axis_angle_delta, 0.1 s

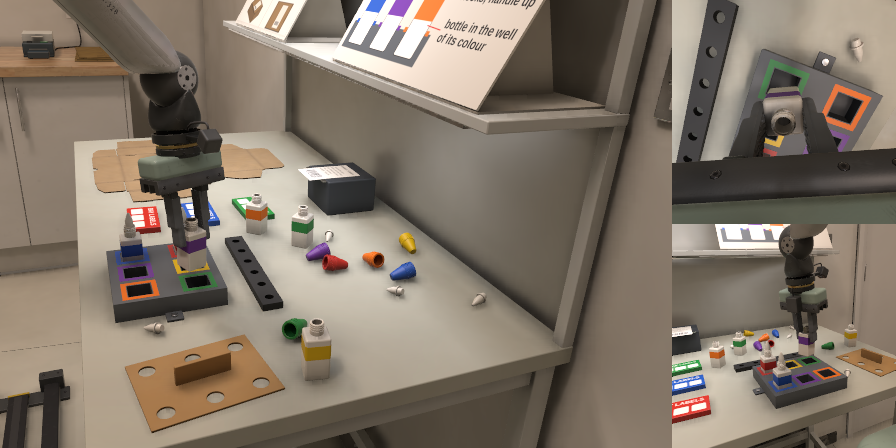R 414 108 104, 6 -15 -99, -90 -43 1, 31. Base. Camera 292 -695 465, 37 84 -39, 92 -38 5

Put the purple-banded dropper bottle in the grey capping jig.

position: -4.8 3.0 -0.2; rotation: -0.09 -0.04 -1.00 15.6; gripper: 0.1
